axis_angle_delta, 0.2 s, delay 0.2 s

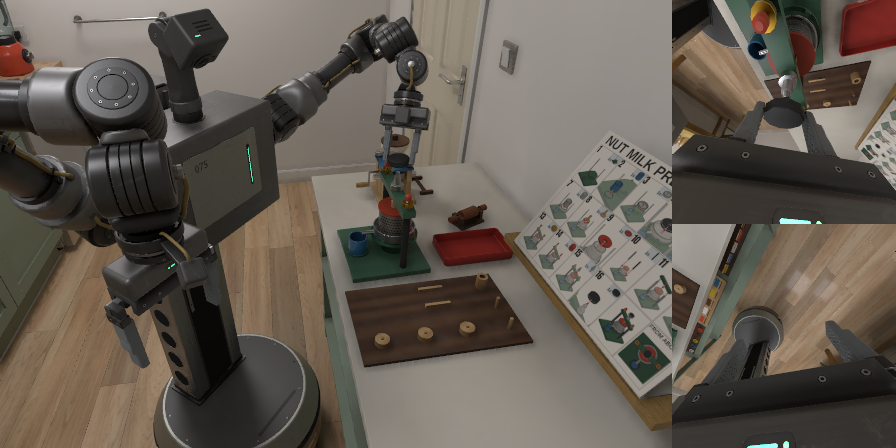R 423 -386 344, 0 0 -100, 0 -100 0, 110. L 411 297 281, 10 -45 -89, 98 21 1, 53. Base. Camera 810 -619 768, -44 70 -56, 85 53 -2

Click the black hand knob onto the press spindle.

right position: 0.0 0.0 0.0
left position: 0.0 -0.1 -0.1; rotation: -0.98 0.16 -0.11 0.5; gripper: 4.3
base: 0.0 0.0 0.0
